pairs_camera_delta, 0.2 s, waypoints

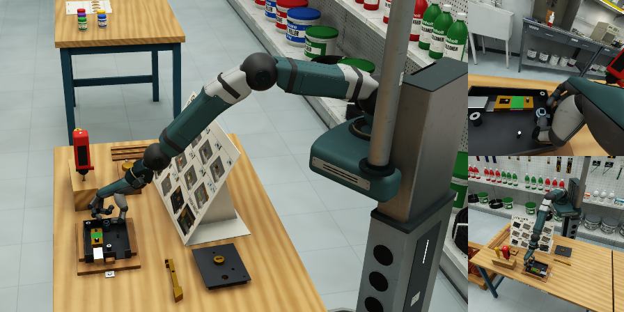R -350 185 1797, -16 98 12, -95 -19 26, 15, tips 17 26 106, 17 69 108, 7 43 74. Base. Camera 1080, 3 -87 -48

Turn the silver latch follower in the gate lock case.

position x=-1 y=-1 z=+0 rotation rx=+11.5 ry=-9.7 rz=-7.6 grip=+1 thumb thumb_x=+0 thumb_y=+0 thumb_z=+1 index index_x=+0 index_y=-1 index_z=+0 middle middle_x=+0 middle_y=+0 middle_z=+0 | base forward=+0 left=+0 turn_left=+0.0
